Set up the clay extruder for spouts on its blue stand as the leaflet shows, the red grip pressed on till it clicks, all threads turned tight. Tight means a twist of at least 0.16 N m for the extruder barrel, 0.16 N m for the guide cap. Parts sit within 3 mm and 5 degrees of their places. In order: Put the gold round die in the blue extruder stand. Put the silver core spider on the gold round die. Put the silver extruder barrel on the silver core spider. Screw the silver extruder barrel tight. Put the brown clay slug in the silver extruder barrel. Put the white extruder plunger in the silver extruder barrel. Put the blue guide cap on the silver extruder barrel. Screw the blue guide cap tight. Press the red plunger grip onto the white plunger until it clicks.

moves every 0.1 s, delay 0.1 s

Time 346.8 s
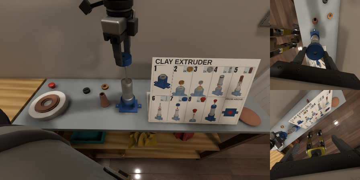C550 R560494306500600500591500458110e576462239 L495552335500600500535500594056e424498320 E524549

hold
hold
hold
L500501500
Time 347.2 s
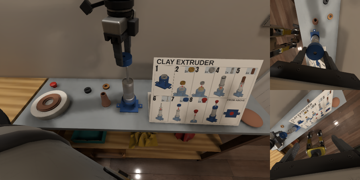C550 R560494305500600500591500458110e576462239 L496552335500600500535500594056e425498320 E524549

L504506500
L507512500
L505517501
L502519500
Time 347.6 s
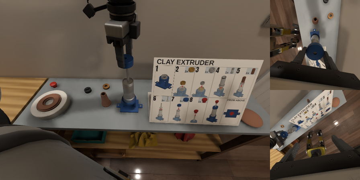C550 R560494305500600500591500458110e576462239 L497556335500600500535500594056e426499322 E524549

L500519500
L499518500
L500518500
L500519500
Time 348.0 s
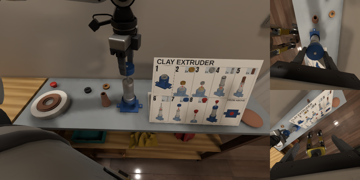C550 R560494306500600500591500458110e576462239 L497564335500600500535500594056e427503323 E524549

L500519500
L500519499
L500516500e502503502
L500513500
